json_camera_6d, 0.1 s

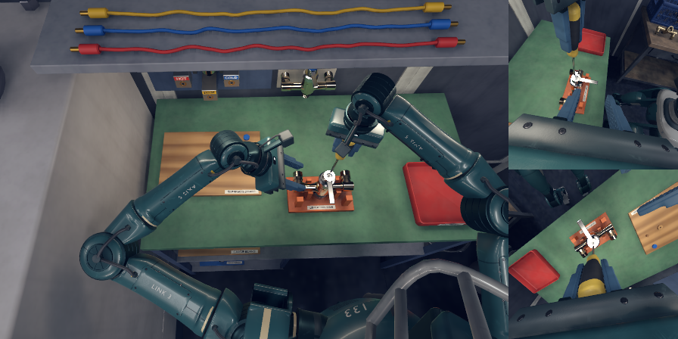R 215 -50 765, 0 41 91, -95 -29 13, 29. L 103 16 746, 73 26 63, 2 92 -40, 46. Base. Camera 994, 1 -40 -91
{"right": {"position": [0.215, -0.050, 0.765], "rotation": [-0.315, 0.867, -0.385, -0.949, -0.287, 0.129], "gripper": 0.029}, "left": {"position": [0.103, 0.016, 0.746], "rotation": [0.685, -0.306, -0.661, 0.022, 0.916, -0.402], "gripper": 0.046}, "base": [0.000, 0.000, 0.000]}

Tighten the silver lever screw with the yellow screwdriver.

{"right": {"position": [0.214, -0.046, 0.765], "rotation": [-0.248, 0.886, -0.393, -0.969, -0.226, 0.102], "gripper": 0.000}, "left": {"position": [0.103, 0.016, 0.747], "rotation": [0.684, -0.306, -0.662, 0.022, 0.916, -0.401], "gripper": 0.046}, "base": [0.000, 0.000, 0.000]}
